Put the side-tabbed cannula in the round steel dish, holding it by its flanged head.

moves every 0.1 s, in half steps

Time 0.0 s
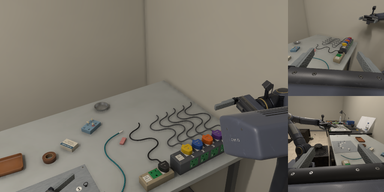C532 R560646444406507467466486593110e627629387 L453661392555507583583506445110e480646294

hold
R502496499 L502496499
R502490499e500490500 L502490499e500490500
R500480500e500480500 L500480500e500480500
R499470498e500468500 L499470498e498468501
R499462498e500462500 L499462498e500462500
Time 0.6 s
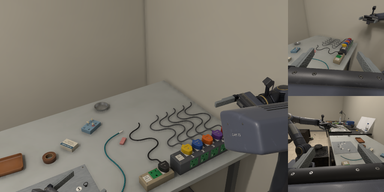C532 R560643444406507467466486593110e627625387 L453658392555507583583506445110e480642294

R502454499e500458500 L502454499e502458499
R502446499e499456498 L502446499e503456501
R502446499e499456498 L502446499e503456501
R502452499e500456500 L502452499e500456500
R502458499e501456502 L502456499e500456500
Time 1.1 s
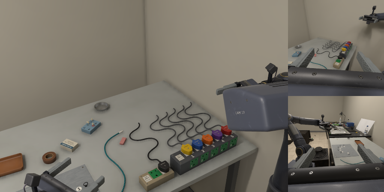C532 R560629444406507467466486593110e627614387 L453645392555507583583506445110e480631294

R500458500e500456500 L502456499e500456500
R499456498e500458500 L500456500e500458500
R502458499e500458500 L500458500e498458501
R502454499e500456500 L502456499e500456500
R502458499e500458500 L502458499e500458500
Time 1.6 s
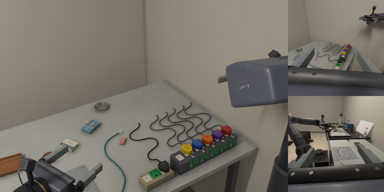C532 R560618444406507467466486593110e627603387 L453633392555507583583506445110e480619294

R499460498e500458500 L502458499e500458500
R502458499e500456500 L500456500e500458500
R502458499e500458500 L501458497e500458500
R502454499e500458500 L501456497e500458500
R502458499e500458500 L502458499e500458500
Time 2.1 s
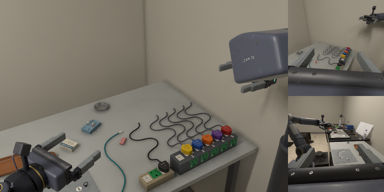C532 R560608444406507467466486593110e627592387 L453623392555507583583506445110e480608294

R500456500e500456500 L500456500e500458500
R499458498e500458500 L500458500e500458500
R501460497e500460500 L502458499e500460500
R502460499e500460500 L502460499e500460500
R502460499e500458500 L502458499e500458500
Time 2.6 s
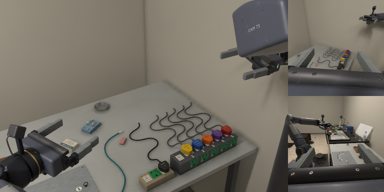C532 R560597444406507467466486593110e627581387 L453612392555507583583506445110e480597294

R502458499e500458500 L502458499e500458500
R502456499e500458500 L501456497e500458500
R502458499e500458500 L501458497e500458500
R500462500e501458502 L500462500e497458499
R500472500e501460502 L500472500e496462500
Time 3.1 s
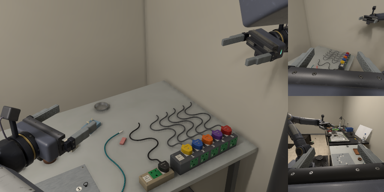C532 R560586444406507467466486593110e627570387 L453602392555507583583506445110e480586294

R502482499e501474502 L502482499e497474499
R501492497
hold
hold
hold
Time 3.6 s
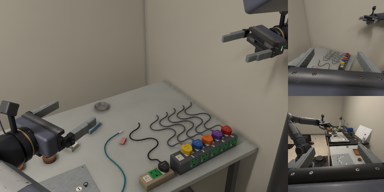C532 R560583444406507467466486593110e627566387 L453599392555507583583506445110e480583293

hold
hold
B504500507
B512501518
B521502532
B529503544
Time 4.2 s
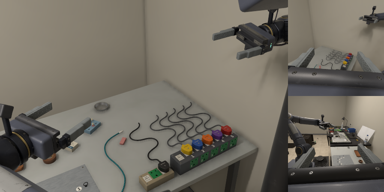C532 R552583450408507461460486591110e623566395 L449598391549507587587506450110e481583294

B536503555
B542504564
B547505573
B549506576
B552507580
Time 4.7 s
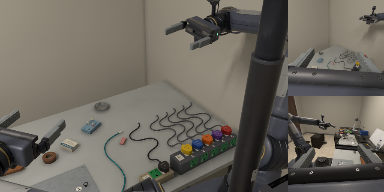C532 R522583467419507442442486580110e602566431 L434598387529507595595506470110e487583300

B552507580
L499500498 B550506579
B546505571
B541504563
B536504557
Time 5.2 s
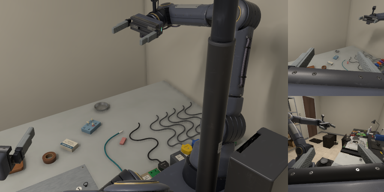C532 R481583477437507423422486562110e568566464 L417599377503507600600506496110e492583307

B529503545
B521502532
B511500518
hold
hold
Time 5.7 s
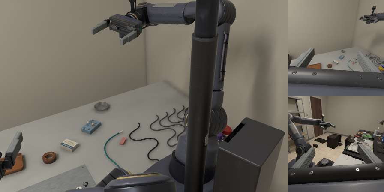C532 R465583478445507416417486553110e553566474 L412599372493507600600506507110e494583310

hold
hold
R496522509501508493500 L500500500
R492548520502516487500
R486572530501524481500
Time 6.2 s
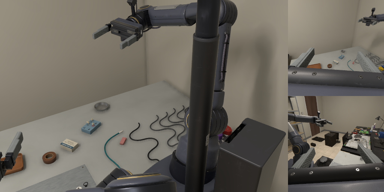C532 R464590480440511421420490559110e553566473 L412599372493507600600506507110e493583310

R483584536502528478500
R481592542503530476500
R481594542504532473494
R480592540504532473500
R482592539505532475482
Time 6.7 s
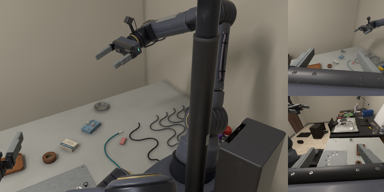C532 R458613491425528440439505579110e553567474 L412599372493507600600506507110e493583310

R481592542505530475500
R482592543502532474477
R482594543502532474500
R481592542505532475488
R481592542505532475500
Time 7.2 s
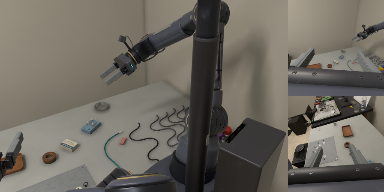C532 R453636501420545460462513592068e549568478 L412599372493507600600506507110e493583310

R481590542503532476489
R482592543502532474500
R479592542504530473488
R481588542505530475500
R481588542505532475488
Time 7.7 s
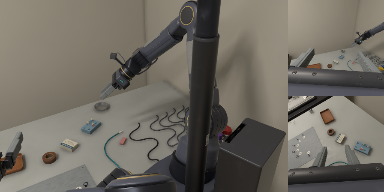C532 R448662513425565486495516599038e539571484 L412599372493507600600506507110e493583310

R479588542503532476500
R478588543503532476488
R478586543505532475500
R475584543504532473500
R472582542503530476500
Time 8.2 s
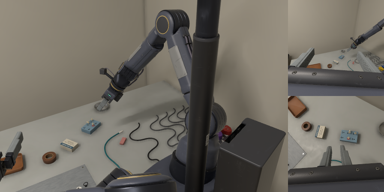C532 R441685524441581507526511596021e519578488 L412599372493507599600506507110e493583310

R470584543503532476500
R468576542503530476500
R464570539503528476497
R469552532504524482497
R478536523504518486497
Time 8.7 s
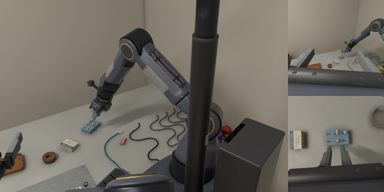C532 R433702534460590519548502588021e489592479 L412599372493507599600506507110e494583310

R489516513503510492497
hold
R501498502
R502500499
hold
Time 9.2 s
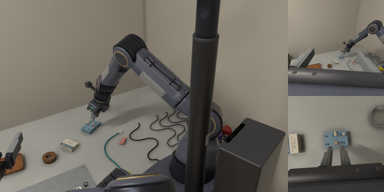C532 R431704535464591522552500585018e484596476 L412599372493507600600506507110e494583310

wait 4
R504496500
hold
hold
hold
R489506506
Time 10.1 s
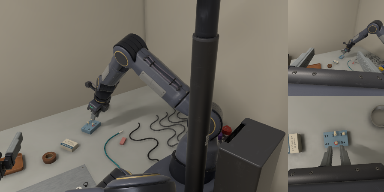C532 R432704535464591522552500585018e484596476 L412599372493507600600506507110e493583310

R476516515
R466526522
R463532524499500503500
R470536520
R478536514
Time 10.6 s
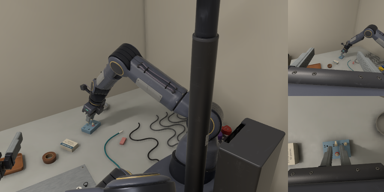C532 R423711540464591521552500585018e478606479 L412599372493507600600506507110e493583310

R487528509
R491520505
R496510502
R501502502
hold
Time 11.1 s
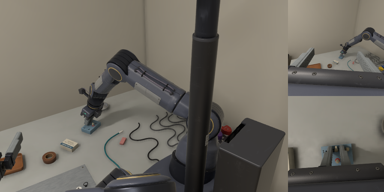C532 R421716541463591522552501585018e476611481 L412599372493507600600506507110e494583310

R503498501500500500497
hold
hold
R502498499500500500497
hold
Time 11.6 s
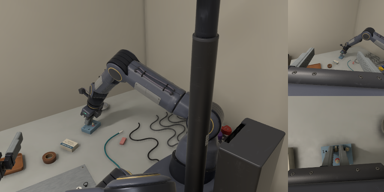C532 R421716541464591522552501585013e476611481 L412599372493507600600506507110e494583310

R502498499500500500497
hold
R503498501500500500497
hold
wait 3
R502488499
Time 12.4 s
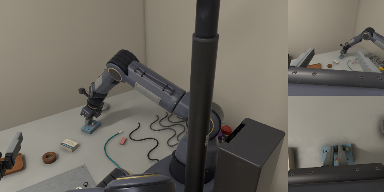C532 R421716541464591522552500585009e476611480 L412599372493507600600506507110e494583310

R502476499
R500464500
R502460504
R504448516501502502500
R509442534505504504500
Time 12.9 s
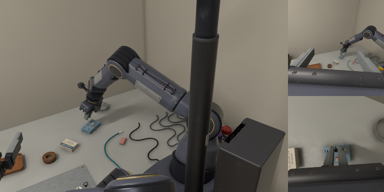C532 R421709542464591522552500585009e478607479 L412599372493507600600506507110e494583310

R511456564505506506500
R516482591505510506500
R519500605506512508500
R517502606507512510500
R518506603508510511500
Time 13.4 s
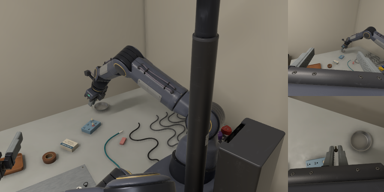C532 R424702565460587530559499580009e482612489 L412599372493507600600506507110e493583310

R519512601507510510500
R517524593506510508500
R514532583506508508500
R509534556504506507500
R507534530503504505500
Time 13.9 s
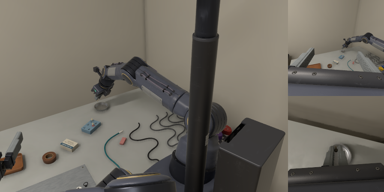C532 R428708586457583537565499576009e487629502 L412599372493507600600506507110e494583310

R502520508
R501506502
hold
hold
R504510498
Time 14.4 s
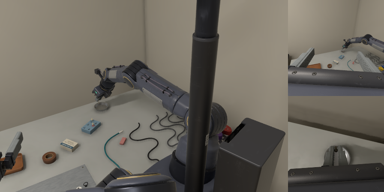C532 R428711588457582538566500575009e487632503 L412599372493507600600506507110e494583310

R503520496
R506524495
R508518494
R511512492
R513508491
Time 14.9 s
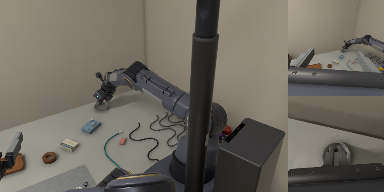C532 R429716587456582538566500575009e487633503 L412599372493507600600506507110e494583310

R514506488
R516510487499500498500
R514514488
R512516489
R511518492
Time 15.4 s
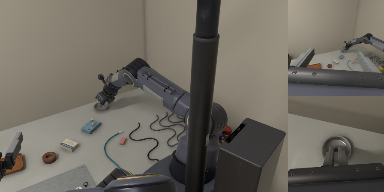C532 R432718585457582538566500575010e488629503 L412599372493507600600506507110e493583310

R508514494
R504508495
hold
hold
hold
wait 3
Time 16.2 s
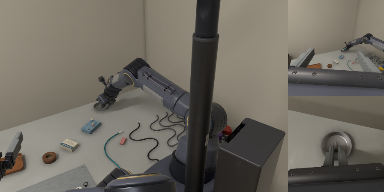C532 R433721584457582538566500575009e488630503 L412599372493507600600506507110e494583310

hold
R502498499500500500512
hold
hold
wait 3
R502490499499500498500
